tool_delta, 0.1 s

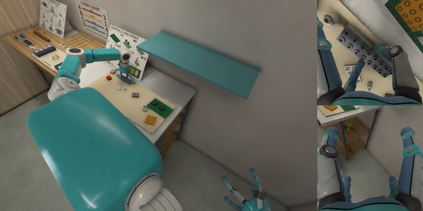R 332 598 140, -6 50 87, 89 42 -18, 126, tips 0 -73 123, 72 0 123, 0 72 123, -72 0 123. L -204 793 929, -8 100 6, 60 0 80, 29, tips 0 19 124, 96 0 109, 0 -24 124, -96 0 108. Base. Camera 827, 5 76 64, 100 -7 0

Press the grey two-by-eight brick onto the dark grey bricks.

R500500500 L501500484500500500482t500479487i497500503m500531481r504500504 B500500500
